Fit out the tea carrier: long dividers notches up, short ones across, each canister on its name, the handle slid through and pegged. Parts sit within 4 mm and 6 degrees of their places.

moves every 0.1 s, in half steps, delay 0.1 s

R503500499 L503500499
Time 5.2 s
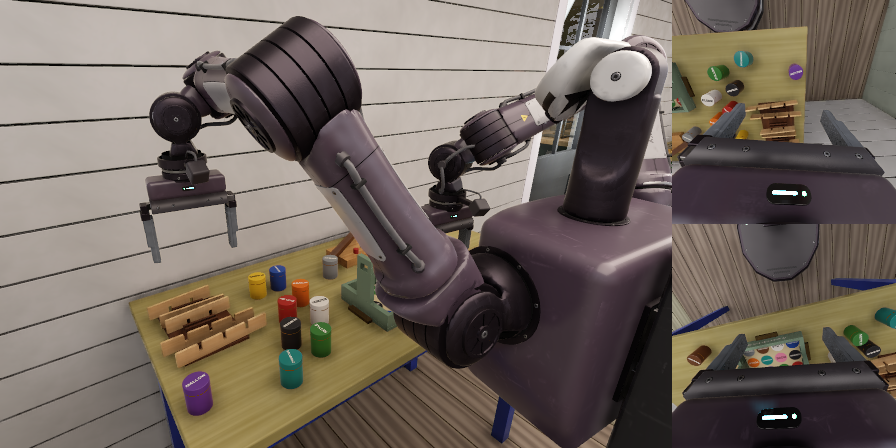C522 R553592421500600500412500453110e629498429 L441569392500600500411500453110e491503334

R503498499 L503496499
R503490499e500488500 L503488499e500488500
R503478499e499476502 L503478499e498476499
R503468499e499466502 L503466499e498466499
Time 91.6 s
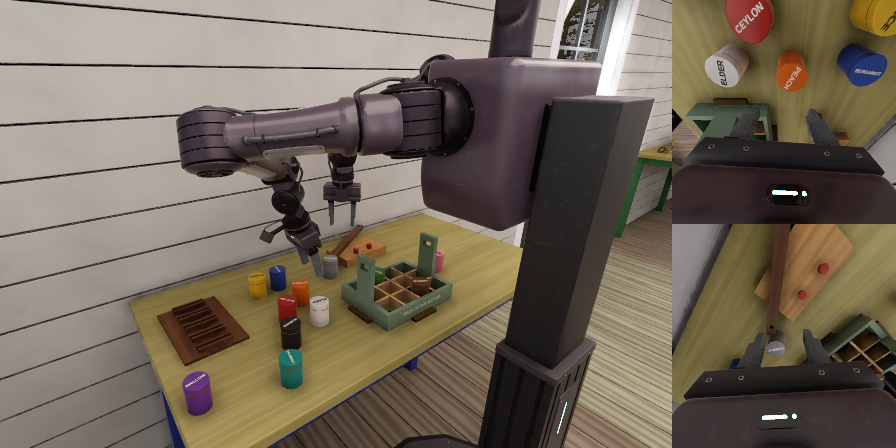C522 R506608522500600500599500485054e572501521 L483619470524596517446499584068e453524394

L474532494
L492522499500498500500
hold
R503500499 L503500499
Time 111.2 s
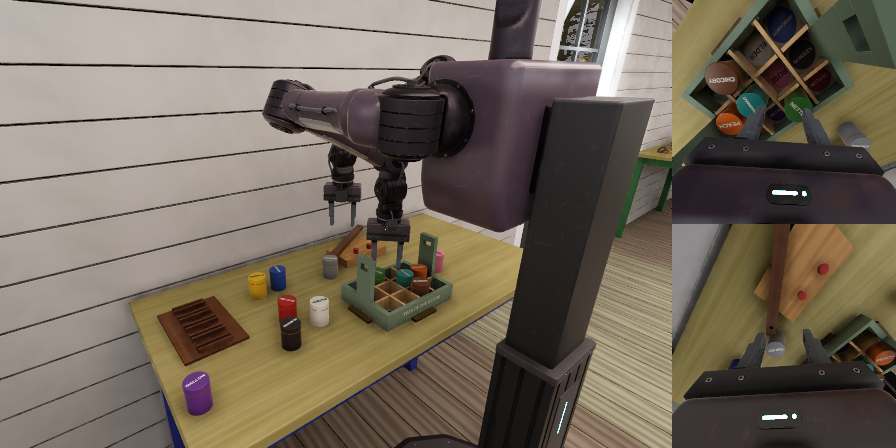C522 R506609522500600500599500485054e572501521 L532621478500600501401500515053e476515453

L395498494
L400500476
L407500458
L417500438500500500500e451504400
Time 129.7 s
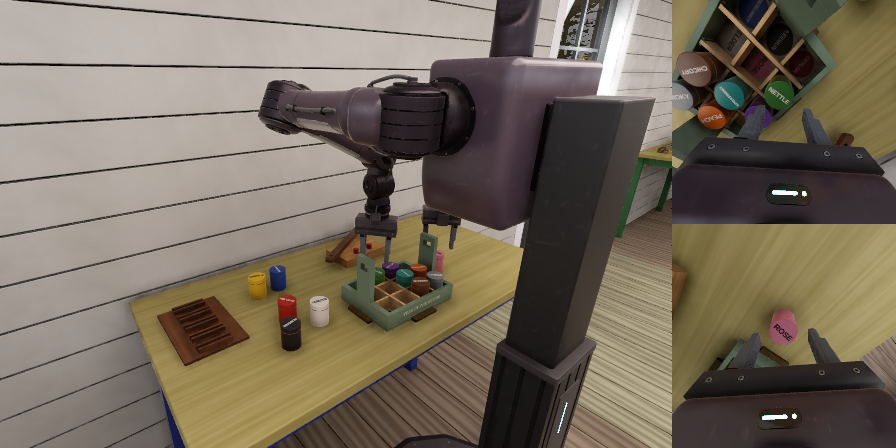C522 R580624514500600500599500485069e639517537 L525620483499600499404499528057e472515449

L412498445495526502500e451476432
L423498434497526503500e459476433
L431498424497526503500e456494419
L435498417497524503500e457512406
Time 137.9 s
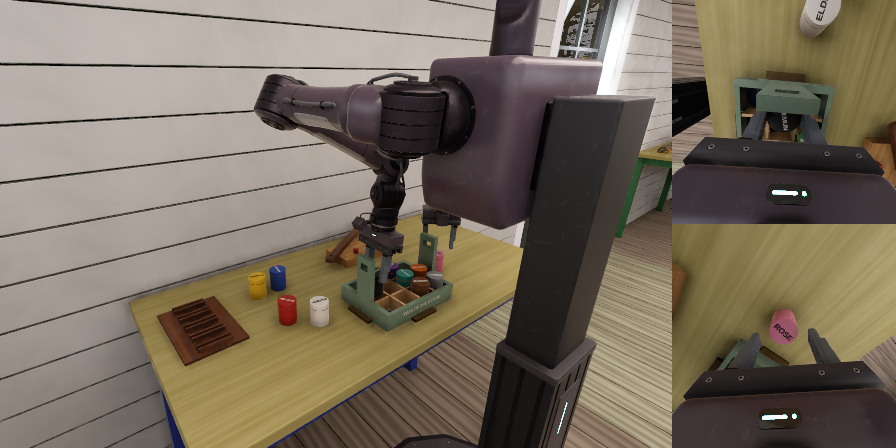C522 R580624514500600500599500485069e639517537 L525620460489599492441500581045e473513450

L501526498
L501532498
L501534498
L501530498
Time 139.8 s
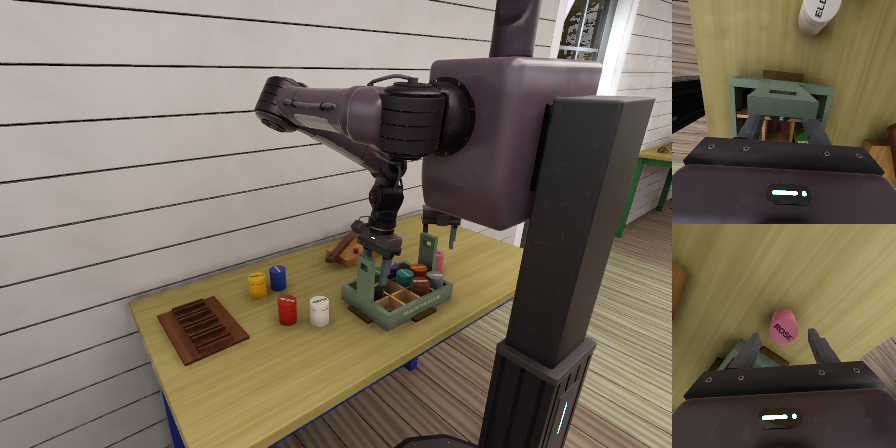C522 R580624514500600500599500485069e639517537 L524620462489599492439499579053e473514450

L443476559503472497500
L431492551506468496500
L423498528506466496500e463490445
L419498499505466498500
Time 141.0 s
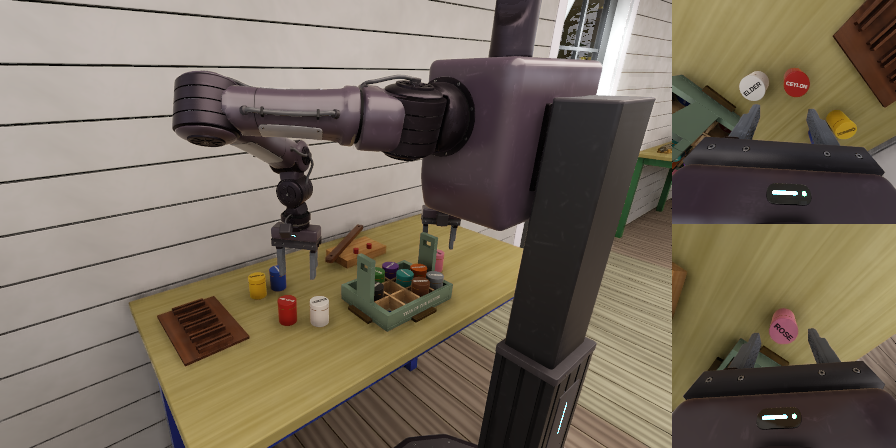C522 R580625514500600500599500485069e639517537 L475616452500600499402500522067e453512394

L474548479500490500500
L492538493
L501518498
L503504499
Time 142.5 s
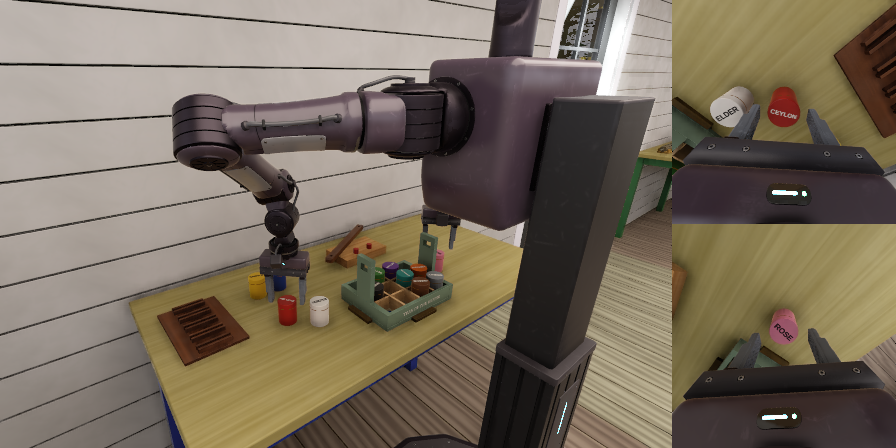C522 R580624514500600500599500485069e639517537 L470631448500600500401500515067e453520389

hold
L501502498
L501502498502500501474
hold
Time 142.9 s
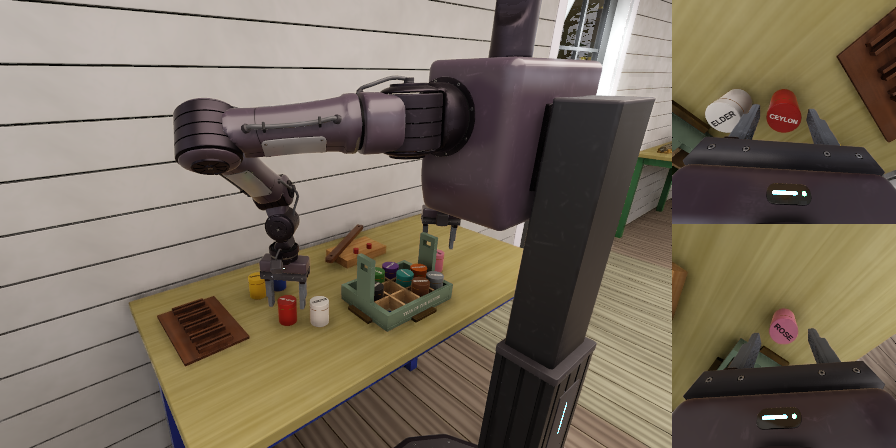C522 R580624514500600500599500485069e639517537 L470633448500600500401500515067e453521390

L501500498500500500500
hold
hold
hold
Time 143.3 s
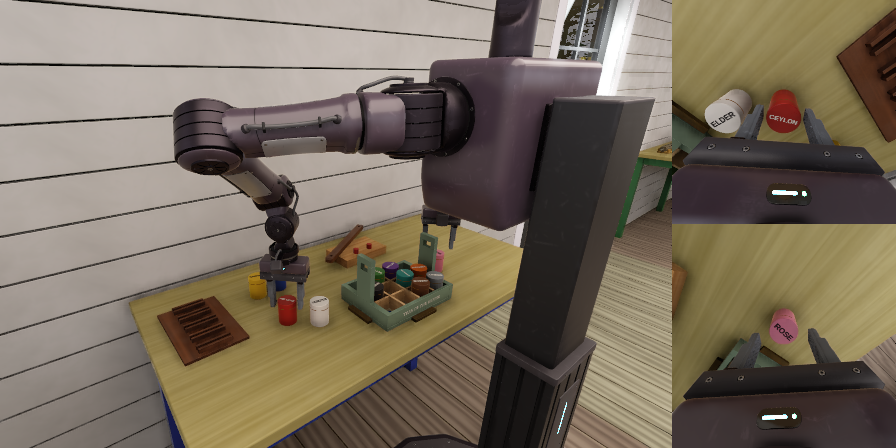C522 R580624514500600500599500485069e639517537 L470633448500600500401500515050e453521389

hold
hold
L504494501500500500494
L509472510
L517450522
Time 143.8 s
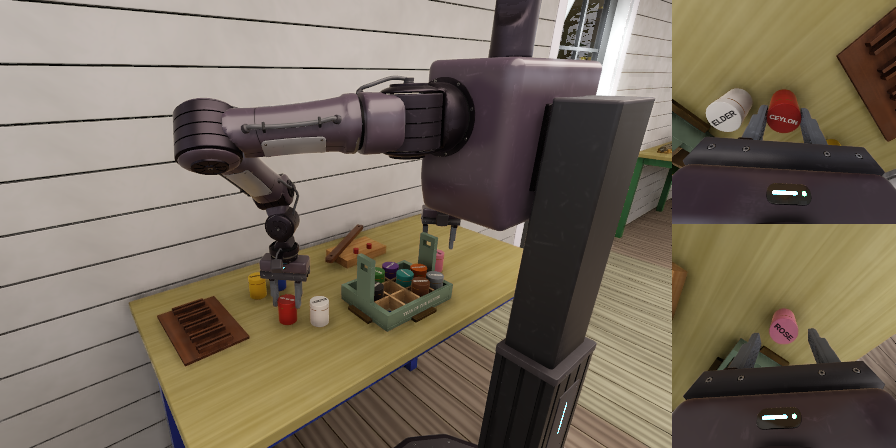C522 R580624514500600500599500485069e639517537 L470632448500600500401500515045e453521389

L537452549
L556462573
L564470585e503490604
L566472585
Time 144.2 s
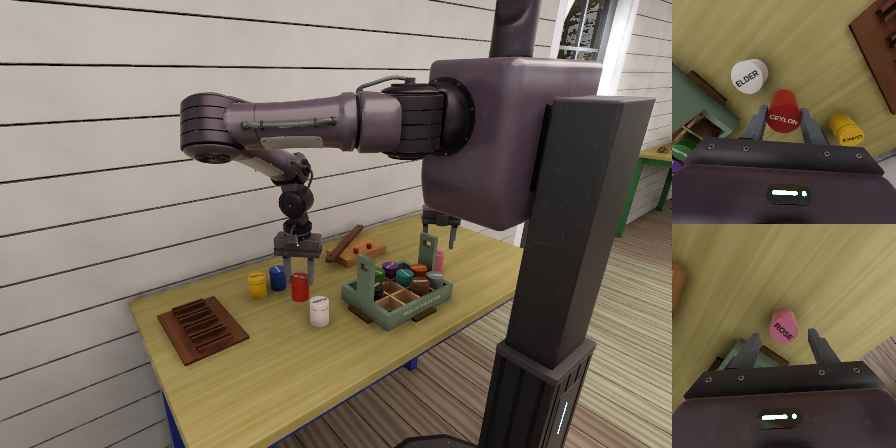C522 R580624514500600500599500485069e639517537 L479622461500600500401500515045e453519398

L568472580
L573472571
L586476544
L597480509e525498563
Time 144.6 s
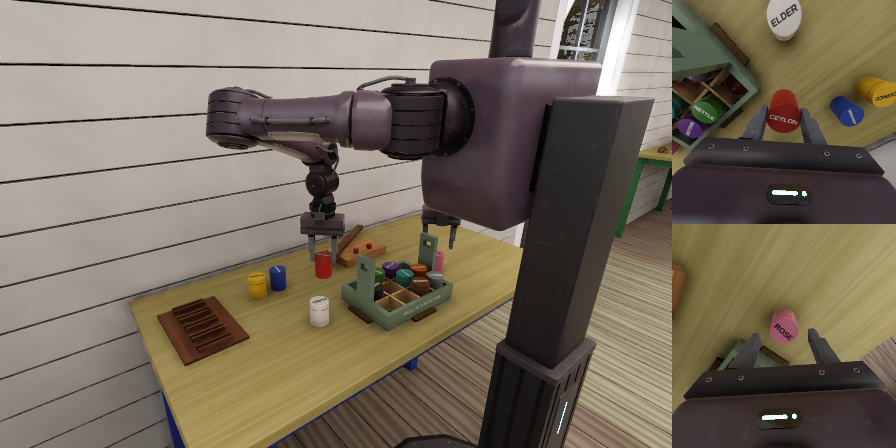C522 R580624514500600500599500485069e639518537 L494616478500600500401500515045e456518420

L598488473e520500544
L589498453e515496534
L561520459e515496529
L533536476e513508522
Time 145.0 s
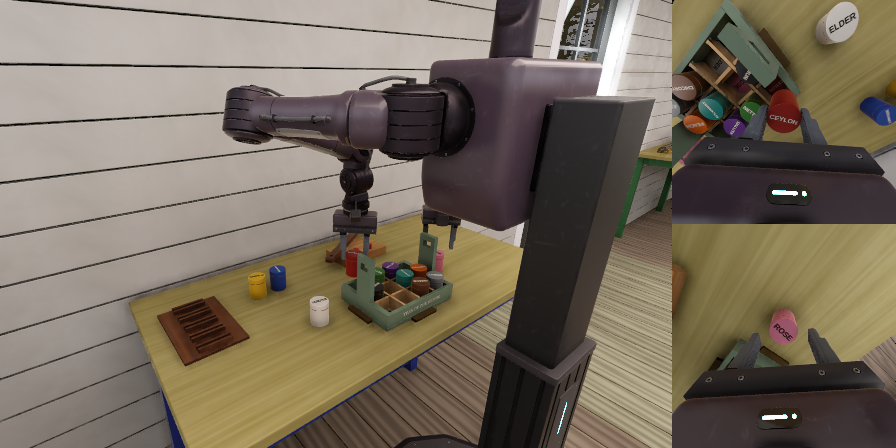C522 R580624514500600500599500485069e639518537 L515615473500600500401500515045e460517431

L512528490
hold
L501500498
hold
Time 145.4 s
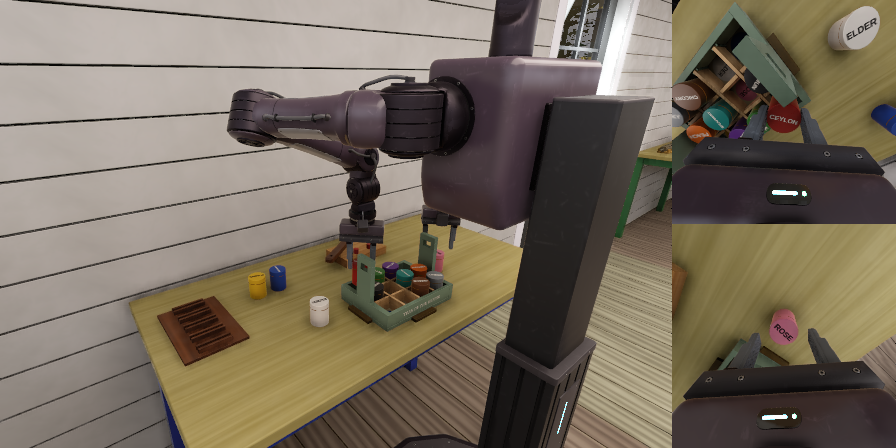C522 R580624514500600500599500485069e639517537 L517619471500600500401500515045e462519434

hold
hold
hold
L501508498
L500516500
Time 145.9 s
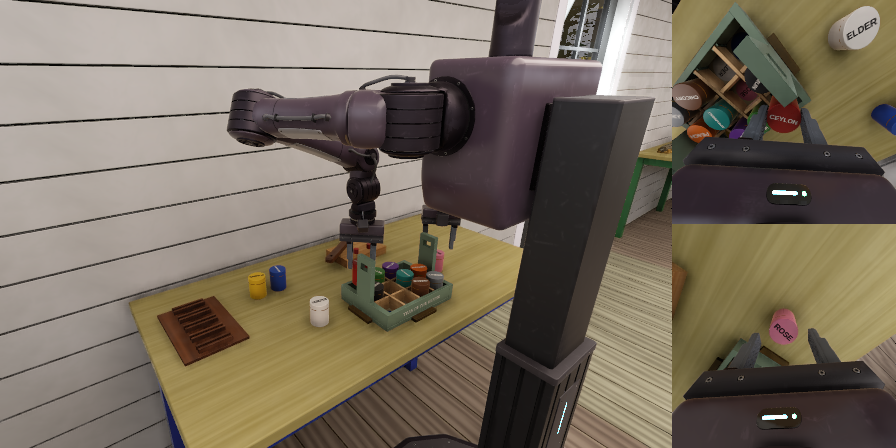C522 R580624514500600500599500485069e639517537 L517619471500600500401500515045e462519434

L500518500
L501520498
L501526498
L501530498
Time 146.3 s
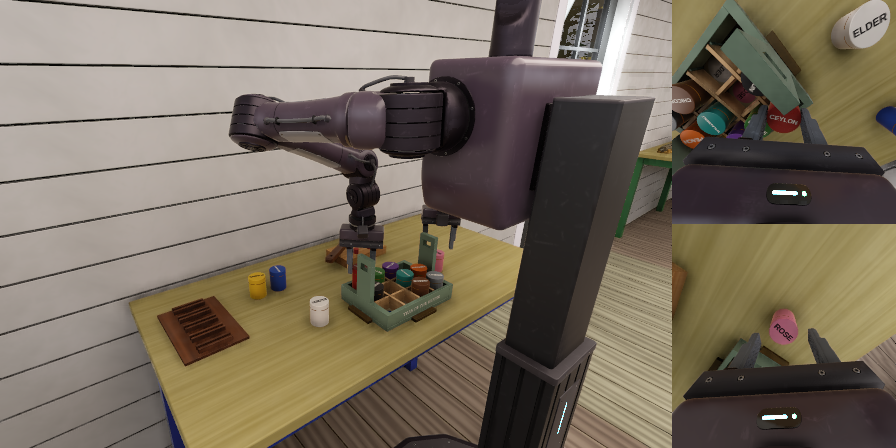C522 R580624514500600500599500485069e639517537 L517624471500600500401500515045e462521435

L501532498
L501530498
L501518496
L501506498
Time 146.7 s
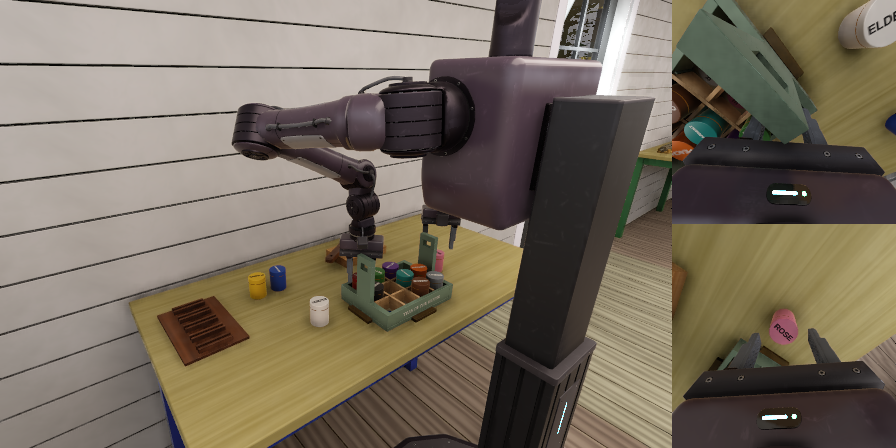C522 R580624514500600500599500485069e639517537 L517630471500600500401500515045e463525436

hold
hold
L501500498500500500510
L501500498500500500508
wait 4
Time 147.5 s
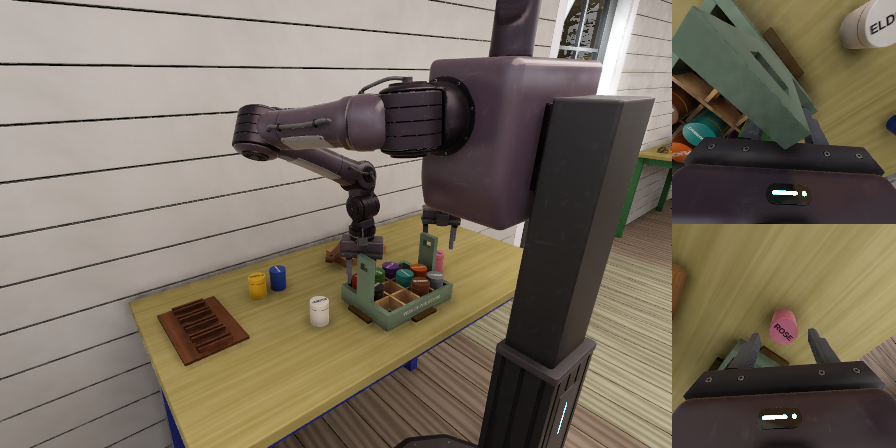C522 R580624514500600500599500485069e639517537 L517631471500600500401500515054e463526436

L498484499
L497456501e494468498
L485448511500508500515
L463464524500522500500
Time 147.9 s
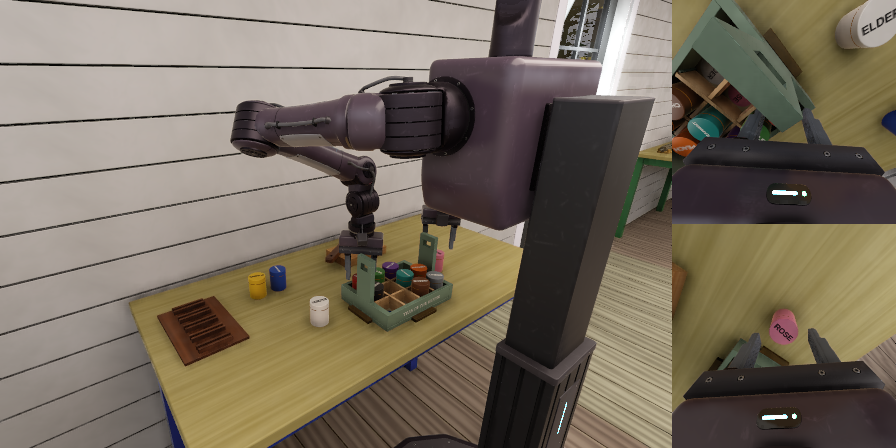C522 R580624514500600500599500485069e639518537 L517626472500600500401500515053e463523435

L446480511500530500500
L437490474500532500500
L436496437500532500500
L438496416500532500500e467478402
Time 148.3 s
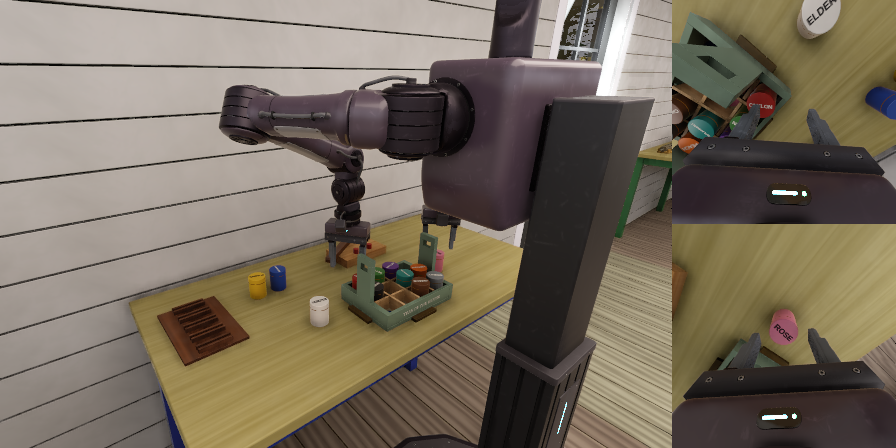C522 R580625514500600500599500485069e639518537 L506620472500600500406500535068e458517428

L445498410500532500500
L448500413500532500500e481502383
L457512428500526500500e491516396
L473530453499516502500e496520445
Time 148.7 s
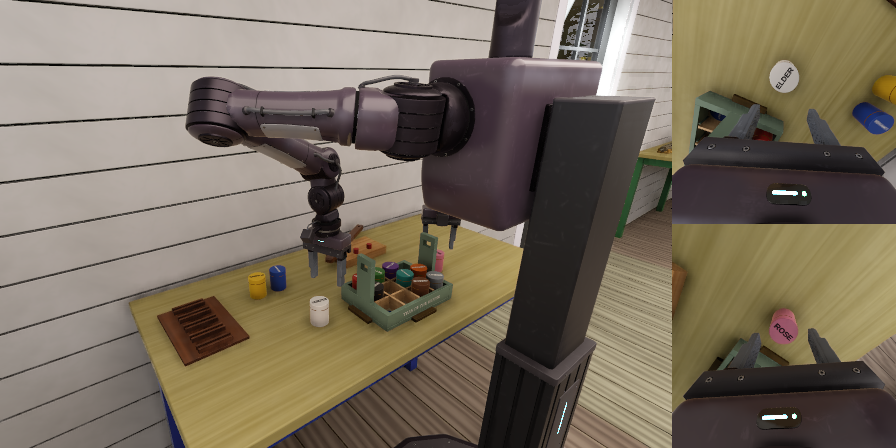C522 R580624514500600500599500485069e639517537 L493620454501600500418500557068e453514403

L489532479
L498516495
hold
hold
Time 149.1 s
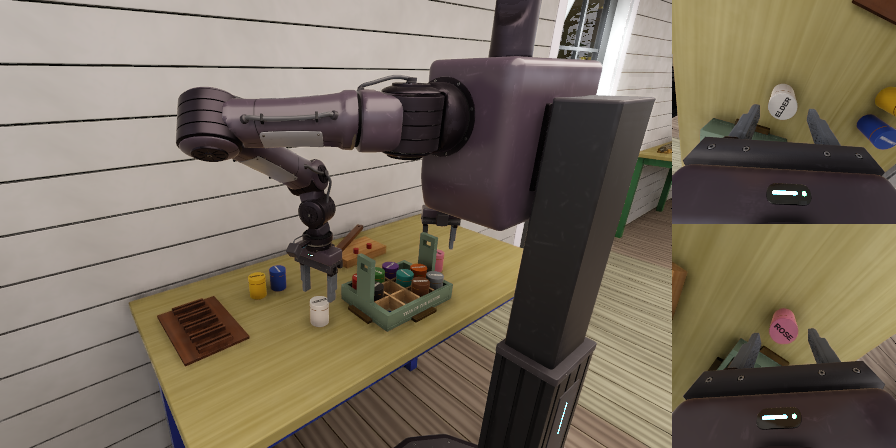C522 R580624514500600500599500485069e639517537 L490625447500600500422500562068e453517396

hold
hold
hold
hold
L501516496e499514497
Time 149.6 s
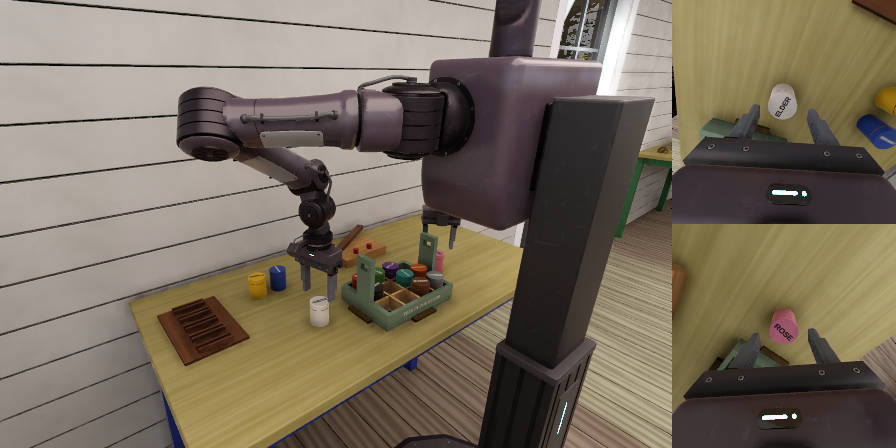C522 R580624514500600500599500485069e639517537 L490625447500600500422500562068e453517396

L502532494501502498500e499526491
L501538496e501526498
L501536498
L503522499
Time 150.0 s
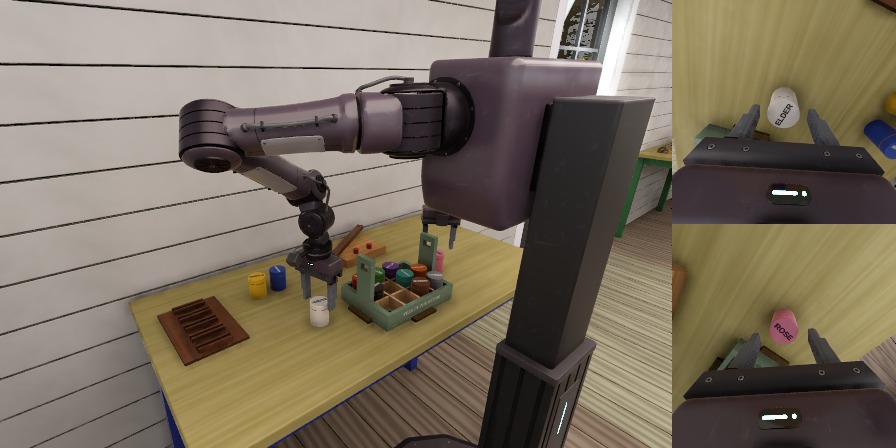C522 R580624514500600500599500485069e639517537 L490631447501600500422501563068e453522395

hold
L501500498
L501500498502500501473
hold
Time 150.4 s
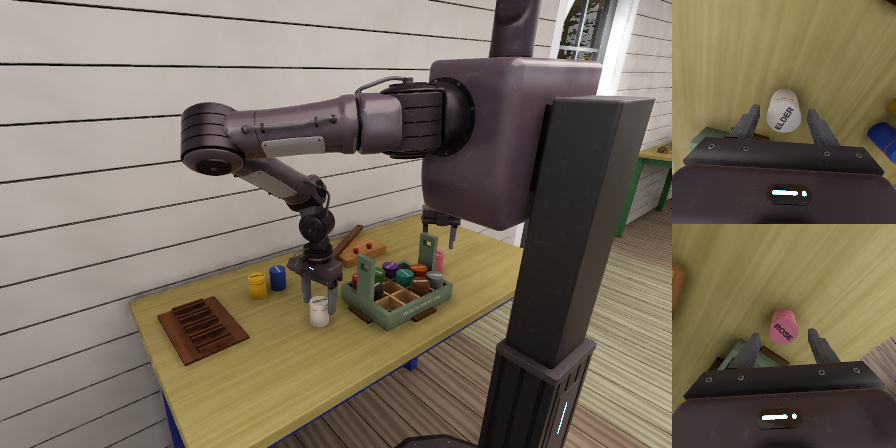C522 R580624514500600500599500485069e639517537 L490633447501600500422500563068e453523396

hold
hold
hold
hold
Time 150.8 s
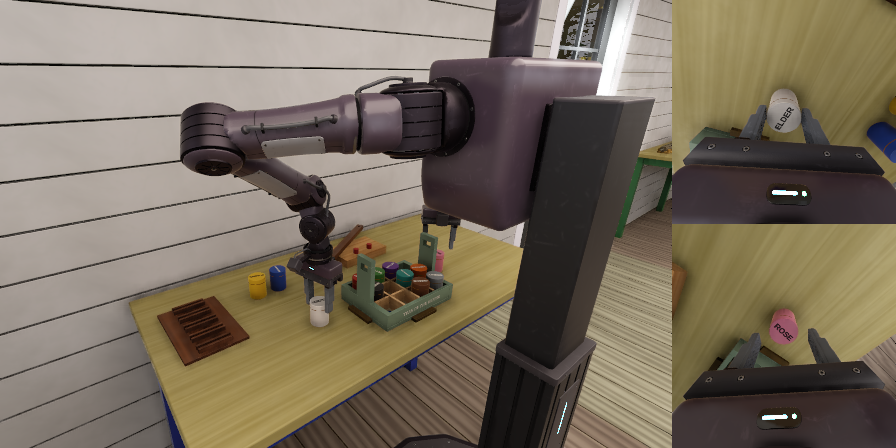C522 R580624514500600500599500485069e639517537 L490633447500600501422500563046e453523396

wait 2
L501496498500500500494
L504470501
L508440512
L522428532
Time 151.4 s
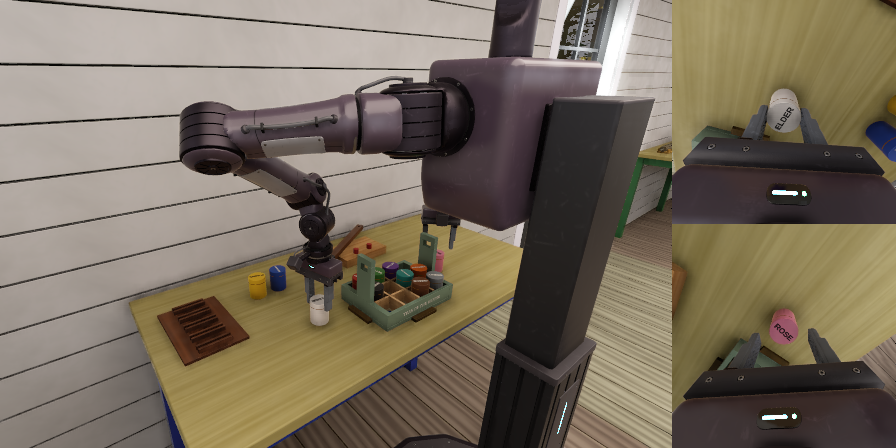C522 R580624514500600500599500485069e639517537 L490630447501600501422500563045e453522395

L537428555
L547438572e506472595
L553448580
L559452581
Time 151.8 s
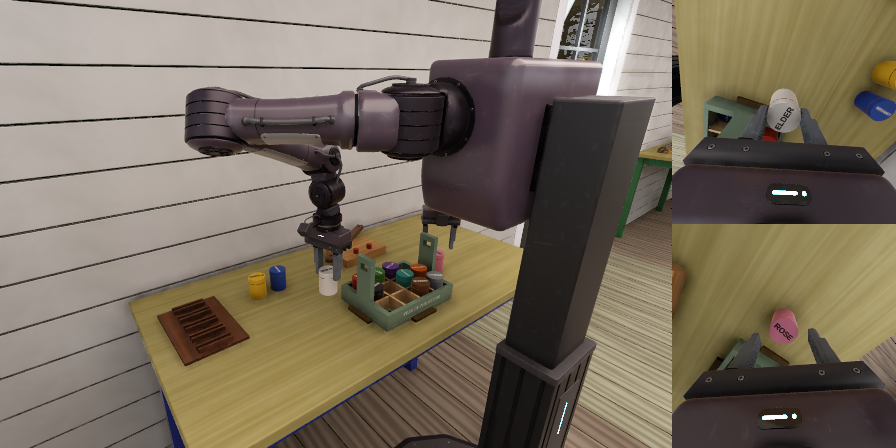C522 R580624514500600500599500485069e639518537 L497615458500600501422500563045e453516407

L565454570e535460604
L581462540500500500500e541454595
L594470506e546458582
L598482473e539474564
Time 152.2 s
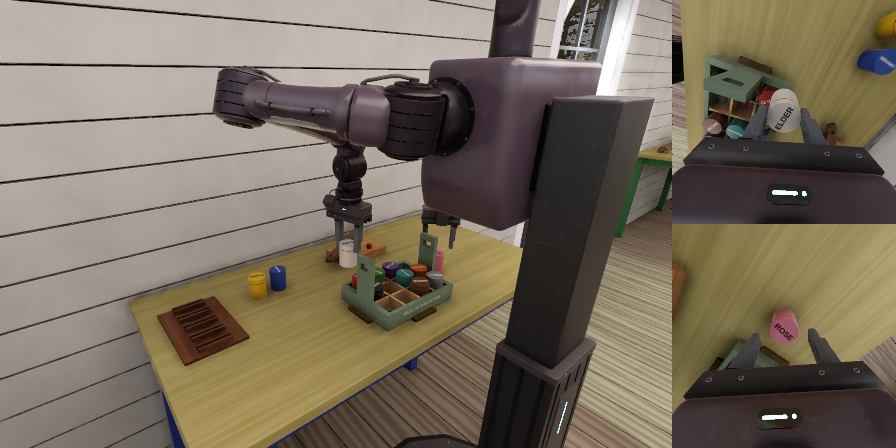C522 R580624514500600500599500485069e639517537 L511605473500600500422500563045e460509429

L595492449e540496558
L594500440e542506559
L589510442e560494568
L573542451e562514567
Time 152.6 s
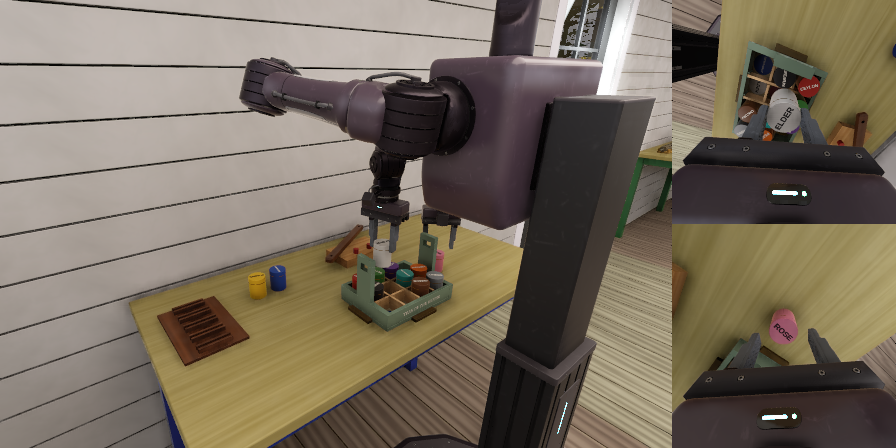C522 R580624514500600500599500485069e639517537 L533603465500600500422500563045e469506444

L555568463e553544557
L529572479e526566532
Re500498500 L507560492e505558508
L499536497e498532499
